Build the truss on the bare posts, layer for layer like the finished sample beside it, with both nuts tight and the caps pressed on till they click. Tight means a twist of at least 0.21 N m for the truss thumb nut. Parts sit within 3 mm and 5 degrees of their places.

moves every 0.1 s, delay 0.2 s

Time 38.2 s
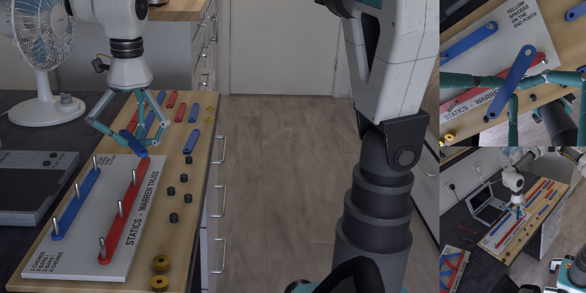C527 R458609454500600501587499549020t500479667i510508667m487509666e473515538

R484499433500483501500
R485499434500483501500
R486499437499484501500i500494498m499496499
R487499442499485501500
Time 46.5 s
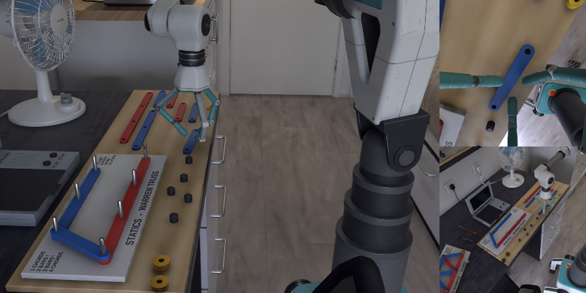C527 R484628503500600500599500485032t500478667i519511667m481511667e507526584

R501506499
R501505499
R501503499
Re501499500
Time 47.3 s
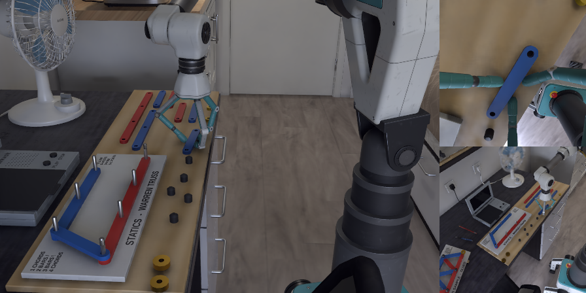C527 R484631503500600500599500485031t500478667i519511667m481511667e505527583

hold
Rt500504501i496497500m504498500
hold
Rt500500501i496497500m504498500
Rt500501500i499499500m500499500
Rt500503498i497498498m503498498
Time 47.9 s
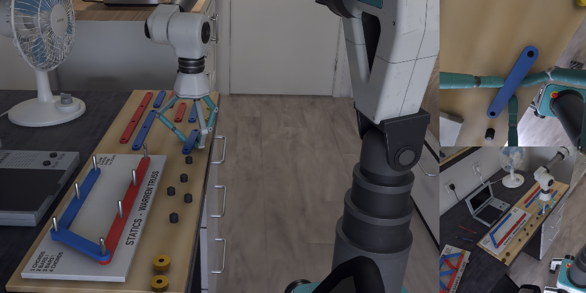C527 R484631503499600500599501485026t500480667i516510668m483510667e505526583

Rt500506497i495497497m505497497
R502497499
R502489499i496496498
R500478498500497500500i498496498m502496498
R499469495500494500500m501496499
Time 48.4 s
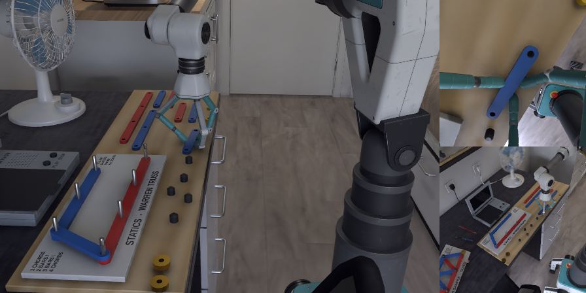C527 R484631503500600500599500485023t500480666i514510667m486510666e505526583

R495463488500489500500t500505499
R490461477500485500500e486483488
R484463465500481500500t500505498i497497498m503497498e472479475
R478469455500479500500e462478464
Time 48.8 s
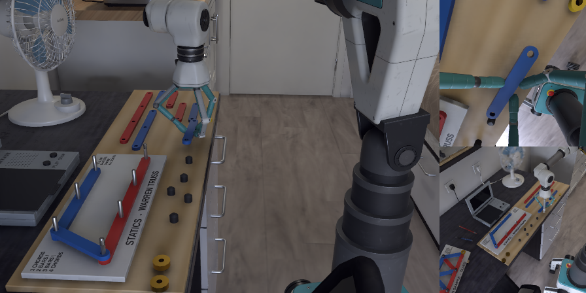C527 R483623502500600500600500490022t500480667i513509666m486509666e506524583

R475478448500478500500e457483456
R473485444500477500500e457485452
R473491443500477500500
R472495442500477500500
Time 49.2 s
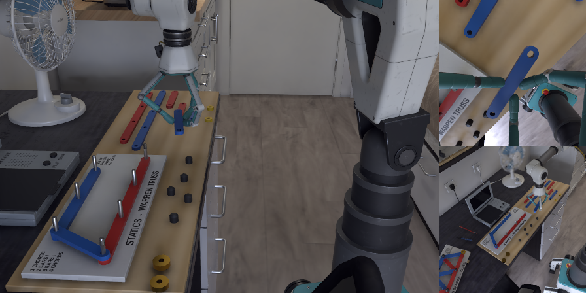C527 R477612489500600500599500514022t500481667i513510666m487510666e494517572

R472498442500477501500
R472499442499477501500
R472499442499477501500
R472498442499477500500i499496499m501496499
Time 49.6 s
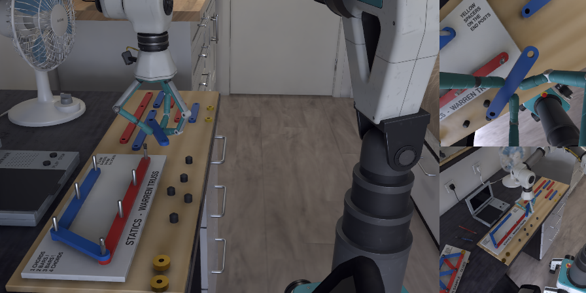C527 R467610469501600501592499540021t500481667i512510666m487510666e480514553

R473499443499477501500e480504448
R474499445499478501500
R476499450499480501500
R478499454500482501500
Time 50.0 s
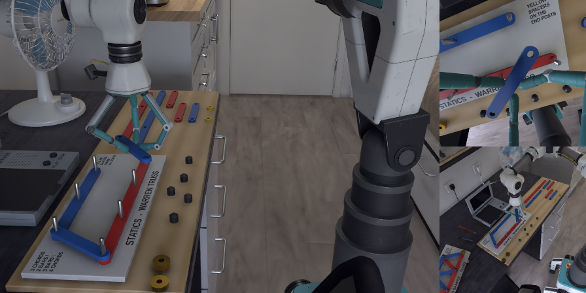C527 R457610450501600500578499563021t500481667i512510666m487510666e472515534

R481501461500484501500
R484504466500487501500
R488507475499491501500
R493511484
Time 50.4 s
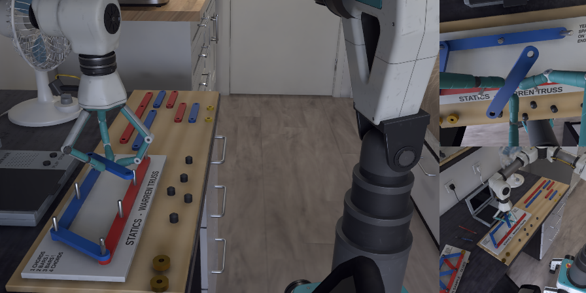C527 R449611434500600501562499579021t500481667i512510666m487510666e468517518

R497511492
hold
hold
hold
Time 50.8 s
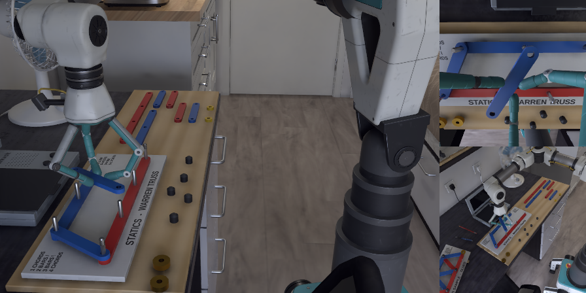C527 R446614427500600500555500583021t500481667i512510666m487510666e467520511

hold
R501503500500499500500
R501506499
R501507499
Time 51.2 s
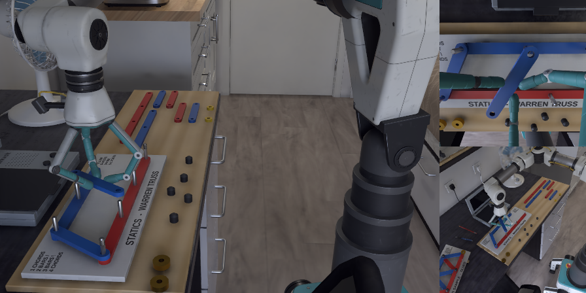C527 R446615427500600500555500583021t500481667i512510666m487510666e467521511

R501505499
R501503499
R501503500i500495499
R501503499
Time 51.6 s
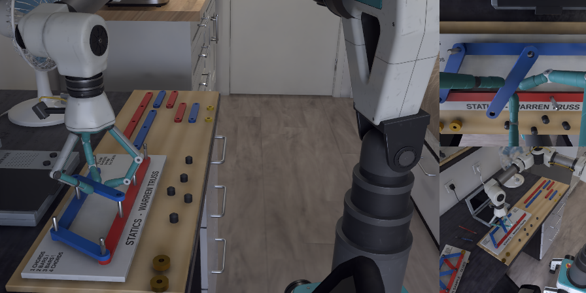C527 R446617427500600500554500584021t500481667i512510666m487510666e467522511

R501503499
R501502499
R501502499
hold
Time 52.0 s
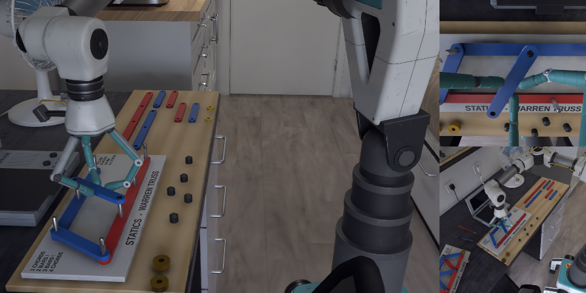C527 R446618427500600500554500584021t500480667i513509666m487509666e466523511

hold
R501500500
hold
hold
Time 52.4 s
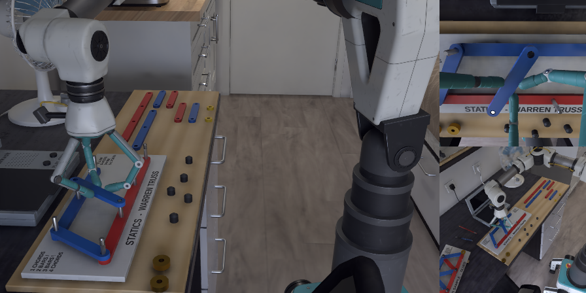C527 R446619427500600500554500584021t500480667i513509666m487509666e466523511

hold
hold
R502498499
R502498499499500498500
R501498499498501497500t500506497m500496499
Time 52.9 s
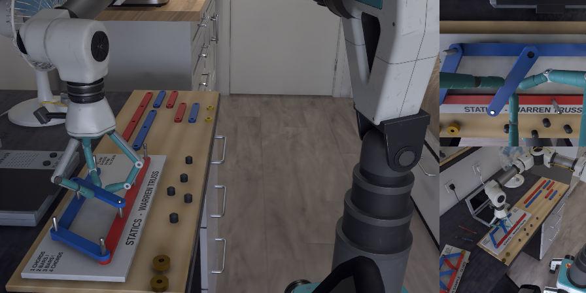C527 R446619427500600500554500584021t500480667i513509666m487509666e466523511

R501499500498501496500
R501499500497501496500
R501499500498500497500
hold
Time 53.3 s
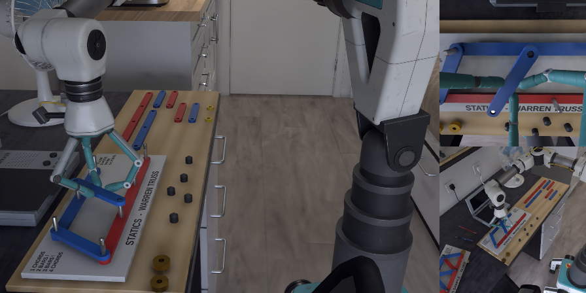C527 R446619427503600498555500584021t500480667i513509667m487509666e466524512

hold
R501499499
hold
hold
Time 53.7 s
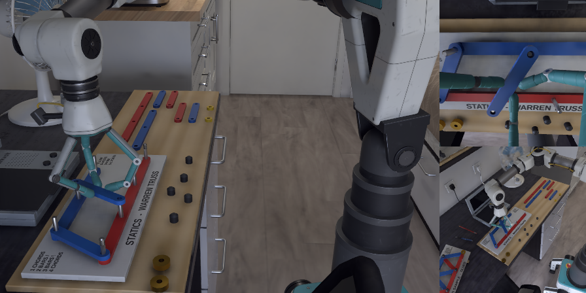C527 R446619427505600496555500584021t500480667i513509667m487509666e466525513

R501503499
R501507499
R501510499501500500500
R501511499
R502511499
R501511500
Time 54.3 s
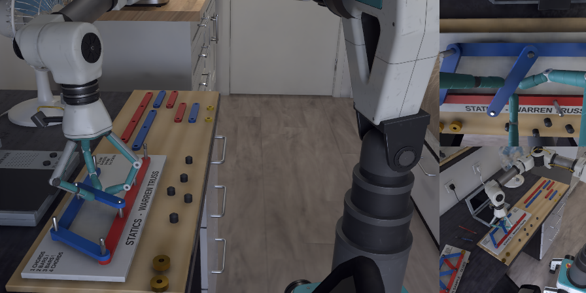C527 R446621427505600496555500584021t500480667i513509667m487509666e466527512

R501509500
R501506500
R501503500
hold
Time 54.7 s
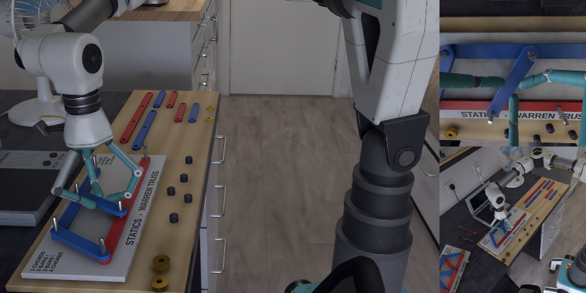C527 R446625427506600497555499584021t500480667i513509667m487509666e466529511

hold
hold
R501499499t500503499i500498500m500498500
Rt500501500i500500501m501500500
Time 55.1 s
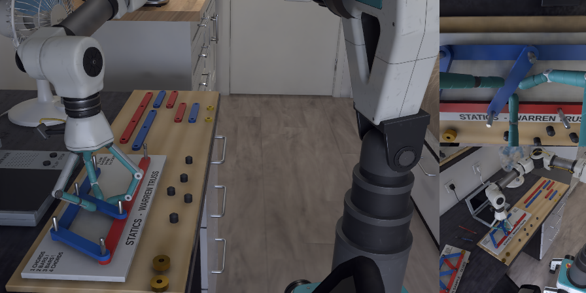C527 R446626427505600497555499584021t500480667i513509667m487509666e466529511

Rt500499500i501500500m499500500
Rt500498500i502501500m498501500
Rt500498500i503501500m497501500
Ri502501500
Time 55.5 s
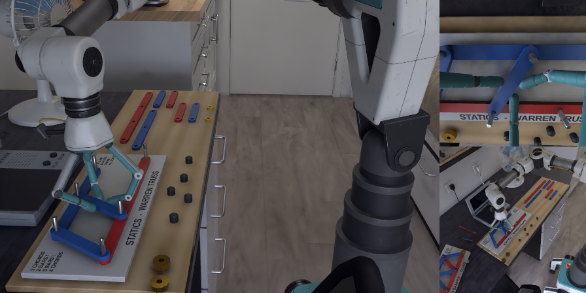C527 R446626427505600497555499584023t500479667i513510667m487510667e466529511

hold
Ri503501500m497501500
R501495500t500501500m497500500
R501488500
R501477501i501500500e501486504
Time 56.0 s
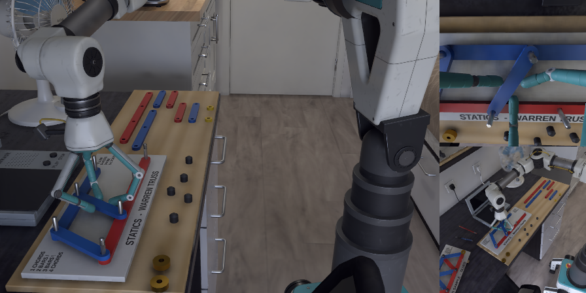C527 R446626427505600497555499584029t500478667i517511667m483511667e466529511

R502469503
R505468514501503500500t500499500
R510477531501507500500
R512486549501512500500i501500500
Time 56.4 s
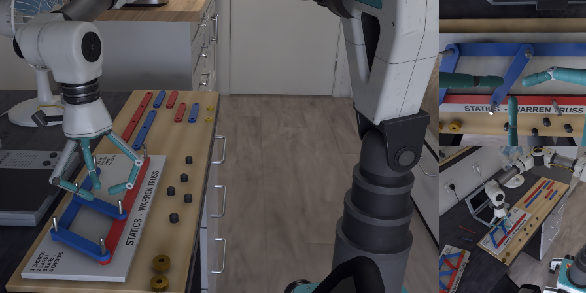C527 R446619428505600497555500583030t500478667i518511667m481511667e466525512

R515494560500515501500
R517497565500516501500
R518499566501516500500
R517498566501516500500e525496560
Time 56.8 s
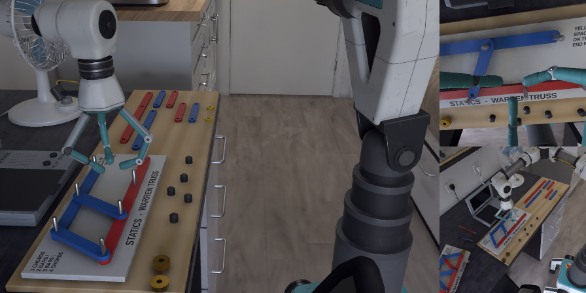C527 R450615444504600497566500575032t500477667i519511667m481511667e469521527

R517499566501516500500e529497559
R517499565501516500500e533499559
R518499565501516500500e537500557
R517499565502516500500e541504557
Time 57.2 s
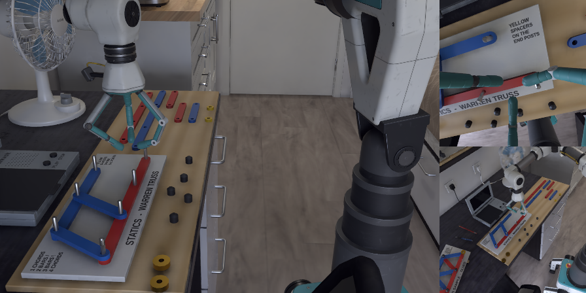C527 R455614467502600496579500561032t500477667i519511667m481511667e477519549

R517498566502516500500e545507555
R517499566502516500500e549509553
R517499566502516500500e552510549
R517499565501517500500e556511546
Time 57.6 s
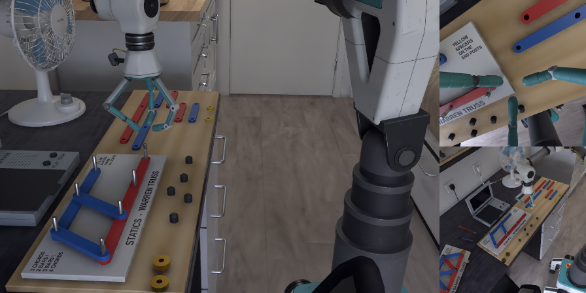C527 R460614489501600497589500545032t500477667i519511667m481511667e490520569

R517499566502516500500
R517499565501516500500
R517499565502516500500
R517499564502516500500
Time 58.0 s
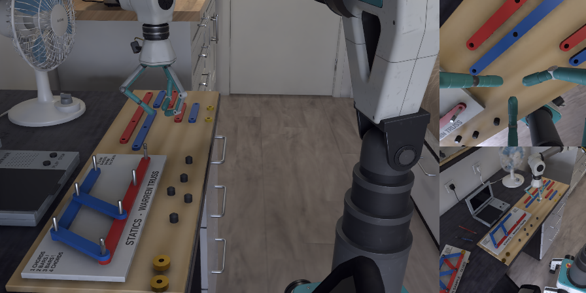C527 R465614512501600498596500527032t500477667i519511667m481511667e509523585

R516500562502515500500
R514503556502514500500
R513507550501513500500
R511512541501511500500e537515507
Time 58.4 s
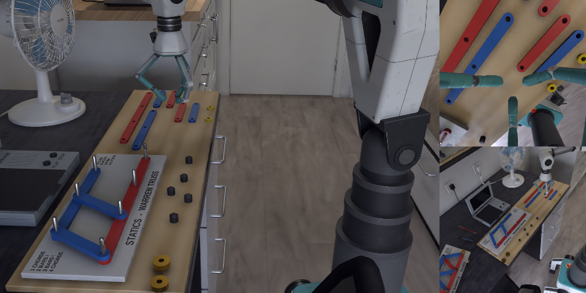C527 R470615534500600499600500509032t500477667i519511667m481511667e530529596

R509517532501509500500e528513505
R506519521501506500500
R503519511501504500500
R502515504
